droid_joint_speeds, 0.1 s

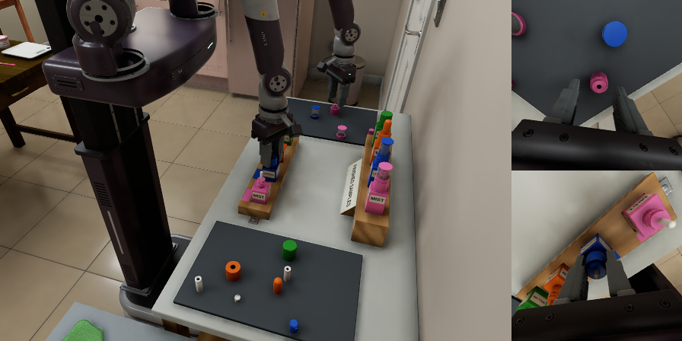R joints -27 25 67 74 1 14 -123, 349 -42 81, -1 0 -100, -52 -85 0, 28. L joints 25 71 1 85 0 22 15, 470 377 60, 0 0 -100, -64 77 0, 49. Torso joints 891. Base. Camera 524 -780 646, -22 75 -62, 96 29 1

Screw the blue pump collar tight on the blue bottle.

[-0.01, -0.15, 0.38, -0.38, -0.06, 0.16, 2.28, 0.78, 0.00, 0.13, -0.20, 0.10, 0.00, -0.03, 0.00, 0.48, 0.012, 0.000, 0.000, 0.00]
